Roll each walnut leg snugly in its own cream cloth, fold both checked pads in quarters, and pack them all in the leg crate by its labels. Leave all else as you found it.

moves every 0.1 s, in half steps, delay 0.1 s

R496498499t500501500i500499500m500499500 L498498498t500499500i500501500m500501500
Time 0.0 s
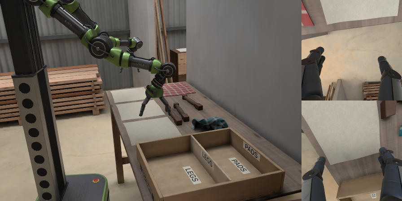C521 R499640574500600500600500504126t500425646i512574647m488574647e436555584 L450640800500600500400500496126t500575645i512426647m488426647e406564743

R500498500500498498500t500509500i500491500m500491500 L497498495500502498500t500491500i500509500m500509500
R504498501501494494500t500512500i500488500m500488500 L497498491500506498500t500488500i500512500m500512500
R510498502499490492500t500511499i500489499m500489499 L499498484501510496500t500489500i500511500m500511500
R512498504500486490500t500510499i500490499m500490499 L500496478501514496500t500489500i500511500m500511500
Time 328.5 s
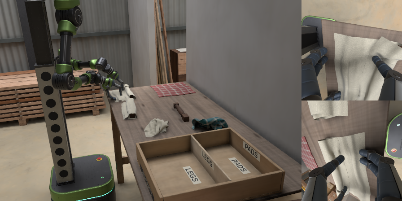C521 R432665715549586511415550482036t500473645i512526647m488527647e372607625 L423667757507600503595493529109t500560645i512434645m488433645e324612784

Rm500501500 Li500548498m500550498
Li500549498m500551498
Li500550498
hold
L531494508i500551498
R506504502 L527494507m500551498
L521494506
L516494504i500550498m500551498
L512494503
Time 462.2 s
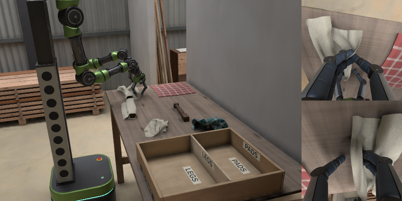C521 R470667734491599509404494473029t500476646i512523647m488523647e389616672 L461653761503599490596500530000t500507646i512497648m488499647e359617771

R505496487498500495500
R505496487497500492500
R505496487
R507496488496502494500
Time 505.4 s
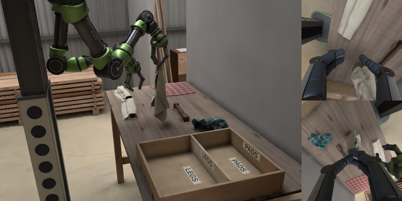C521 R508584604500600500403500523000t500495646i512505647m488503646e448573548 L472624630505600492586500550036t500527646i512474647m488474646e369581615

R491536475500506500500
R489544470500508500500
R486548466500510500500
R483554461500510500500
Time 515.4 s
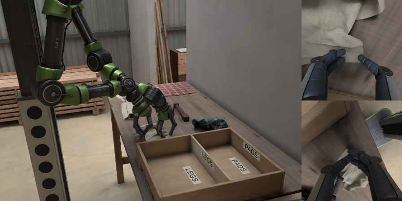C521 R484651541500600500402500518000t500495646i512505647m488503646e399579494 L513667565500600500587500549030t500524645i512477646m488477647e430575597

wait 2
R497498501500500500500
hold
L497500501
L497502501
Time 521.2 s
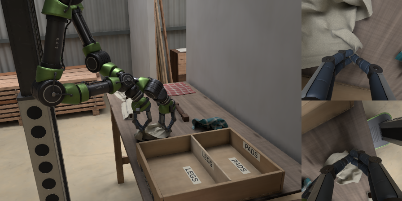C521 R483645546500600500400500505000t500495646i512505647m488503646e399579492 L515657567500600500588500547000t500506646i512495647m488494647e427576599

R488466530500486500500 L502446512500504500500
R487462532500488500500 L501444513500504500500
R488458536500488500500 L501440518500504500500
R489452539500490500500 L501436524500506500500
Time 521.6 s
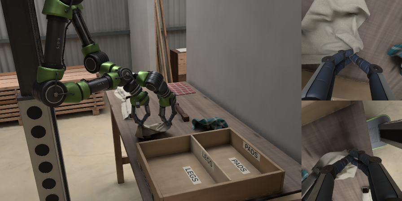C521 R481640551500600500400500497000t500495646i512505647m488503646e401579491 L515649568500600500589500545000t500506646i512495647m488494647e425577601

R488448545500490500500 L502432533500506500500
R489444549500490500500 L501428539500506500500
R487442553500490500500 L499428545500506500500
R488440556500490500500 L500426549500506500500
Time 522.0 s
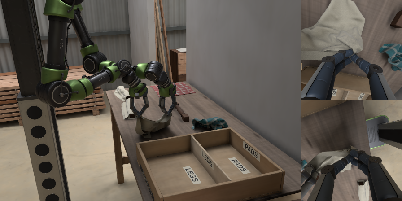C521 R480631558500600500400500491000t500495645i512505647m488503646e405580491 L516637574500600500591500542000t500506646i512495647m488494647e422579604

R486440557500490500500 L499428551500506500500
R487440559500490500500 L498430553502506501500
R488452551500492500500 L497434555502506501500
R491470533500494500500 L496438552500506500500
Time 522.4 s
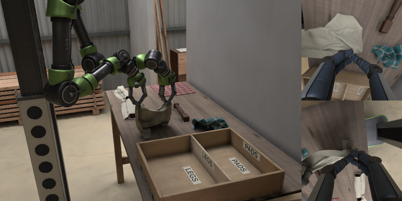C521 R478621568501600500401501485000t500495645i512505647m488503646e411582495 L516625582500600500592500539000t500506646i512495647m488494647e420580607

L496458537500504500500
L496478520
L497492507
R498498499
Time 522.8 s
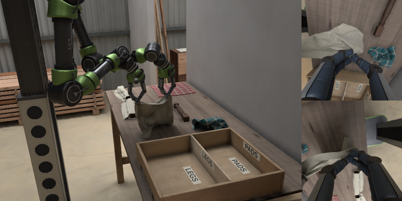C521 R477619571500600500401500484000t500495645i512505647m488503646e413583497 L516619588500600500593500537000t500506646i512495647m488494647e419580609

hold
hold
hold
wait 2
R497494503 L497494501
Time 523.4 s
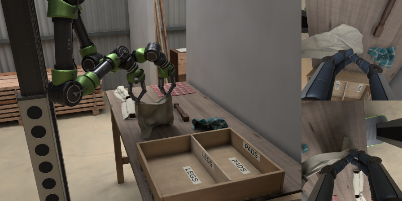C521 R478619571500600500401500484000t500495645i512505647m488503646e413583498 L516619588500600500593500537000t500506646i512495647m488494647e419580610

R496490505501500498500 L498488506499500502500
R496480511502498494500 L498480510
R496474516501498492500 L498472516499500504500
R493464523503496488500 L497464523498500506500
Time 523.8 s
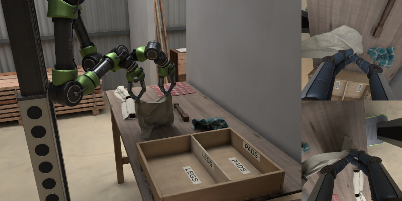C521 R477617572502600501401502483000t500495645i512505647m488503646e414583498 L516617589500600500593500537000t500506646i512495647m488494647e420580610

R491460527503496488500 L495460528497500507500
R490458530503496486500 L495456533497500507500
R490458535504496484500 L495456533497500507500
R490460537502496484500 L496458537497498507500
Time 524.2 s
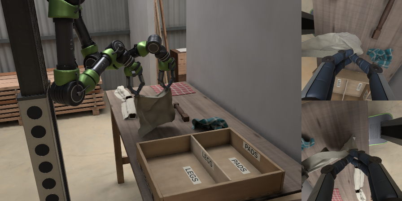C521 R477610576509600502402509481000t500495645i512505647m488503646e416583499 L515610594495600498593505537000t500506646i512495647m488494647e422580610

R490464537502496484500 L496464537496498509500
R489468539502496484500 L495468539496498509500
R488474540503496486500 L494472541496500509500
R487478542503496488500 L494476543
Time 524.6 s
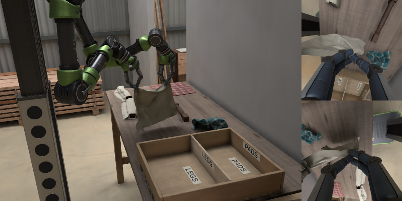C521 R475604582519598504404519479000t500495645i512505647m488503646e418583501 L515605600491599496592510537000t500506646i512495647m488494647e425579612

R487482542504496491500 L492480542500500506500
R487482544504496491500 L491482544
R486484546504496491500 L490484546499498504500
R485486548502498490500 L489486549499498504500
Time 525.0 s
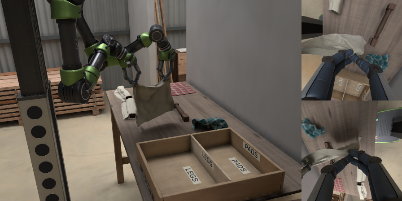C521 R474601590524597506406525477000t500495645i512505647m488503646e421584505 L514601607487599495592513537000t500506646i512495647m488494647e426578614

R486488550501498492500 L488488551
R486490550501498492500 L488488551499500504500
R487490549503498493500 L489490549
R485494542503498493500 L489492543499498504500
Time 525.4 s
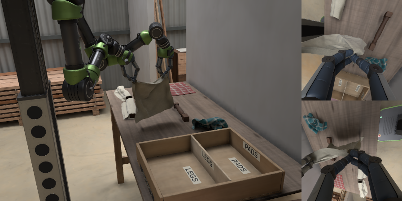C521 R472600598529595507408530476000t500495645i512505647m488503646e423584511 L512599616485599494591516538000t500506646i512495647m488494647e426579616

R489496532 L490494537
R491498522501498496500 L491496527
R494498515 L492498520
hold
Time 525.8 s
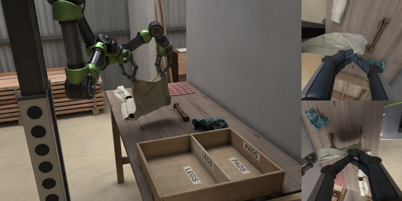C521 R471599604532594509409533476000t500495645i512505647m488503646e423584515 L511599622484599493591517538000t500506646i512495647m488494647e426579618

R497498503
hold
hold
hold
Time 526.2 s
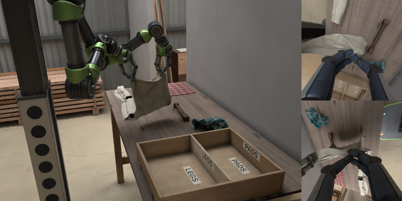C521 R470599605532594509409533476000t500495645i512505647m488503646e423584516 L511599623484599493591517539000t500506646i512495647m488494647e426579619

hold
hold
L499498497
R497498497
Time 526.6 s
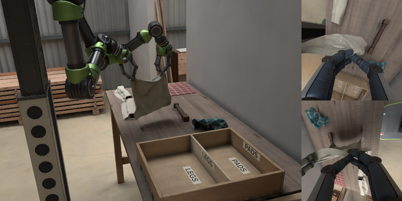C521 R470599605532594509409533476000t500495645i512505647m488503646e423584516 L511599623484599493591517539000t500506646i512495647m488494647e426579619

hold
hold
hold
hold
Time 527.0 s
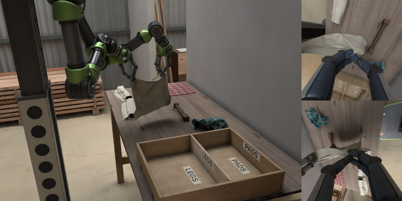C521 R470599604532594509409533476000t500495645i512505647m488503646e423584516 L511599623484599493591517539000t500506646i512495647m488494647e426579619

hold
hold
R498500499
hold
hold
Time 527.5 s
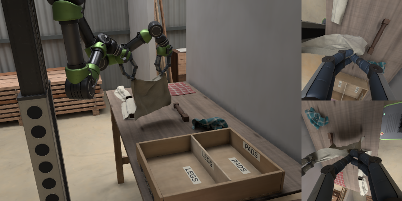C521 R470599604532594509409533476000t500495645i512505647m488503646e423584516 L511599623484599493591517539000t500506646i512495647m488494647e426579619

hold
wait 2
R496504499 L497504497
R496508499 L497508497
R497514497 L498514495
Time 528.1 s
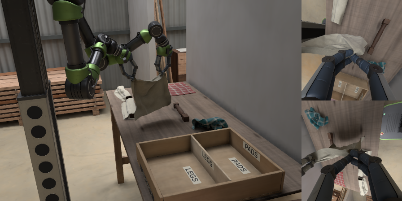C521 R470599604532594509409533476000t500495645i512505647m488503646e423584516 L511599623484599493591517539000t500506646i512495647m488494647e426579619

R500520496 L500518494
R500526494 L501524492
R499530491 L500530489
R500532489 L501532487
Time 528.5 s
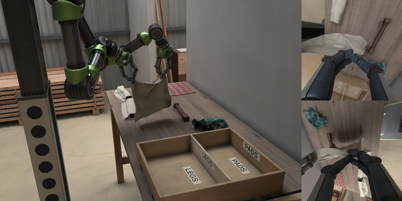C521 R470603604532594509409533476000t500495645i512505647m488503646e423584515 L511603622484599493591517539000t500506646i512495647m488494647e425579618

R502532486 L500530483
R503530482 L503528475
R503526475 L506526468
R505524465499500502500 L508522458501502498500
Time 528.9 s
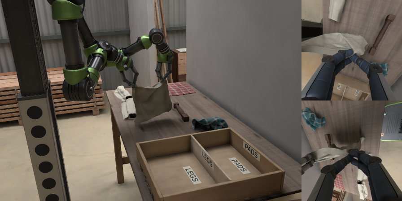C521 R471608602532594509409533476000t500495645i512505647m488503646e423584511 L512608619484599493591517539000t500506646i512495647m488494647e424580618

R509520456 L511520451
R510518448 L512518442
R512516444499500502500 L513518441
R512518442 L512518442500502500500
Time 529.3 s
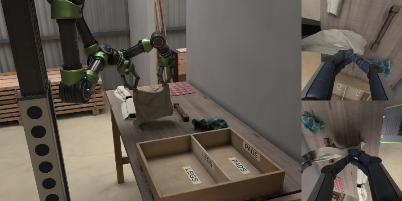C521 R473612595531595509409532475000t500495645i512505647m488503646e421584504 L514612611485599494591517538000t500506646i512495647m488494647e424579616

R512520444499500502500 L512520444
R510522448499500502500 L512522449499502497500
R510524452499500502500 L511526451499502497500
R510526454499500502500 L510528452
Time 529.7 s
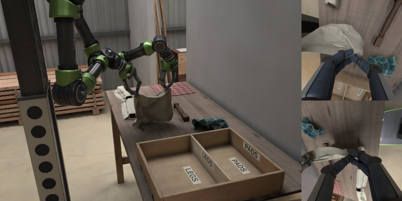C521 R475615585530595508408531475000t500495645i512505647m488503646e418583496 L516615602485599494591516537000t500506646i512495647m488494647e426579613

R509530456499500502500 L510530454501502498500
R509532456499500502500 L510532454501502498500
R508534458499500502500 L510534454501502498500
R506536457499500502500 L509534456
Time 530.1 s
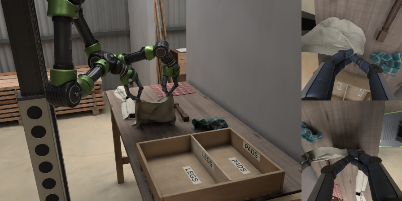C521 R477620578528596508408529475000t500495645i512505647m488503646e415581490 L518621594485599495592516536000t500506646i512495647m488494647e427578611

R508536460499500502500 L509536456499502497500
R508536460499500502500 L508538458
R507536462499500502500 L508538458501502498500
R506538464499500504500 L508538460501502496500
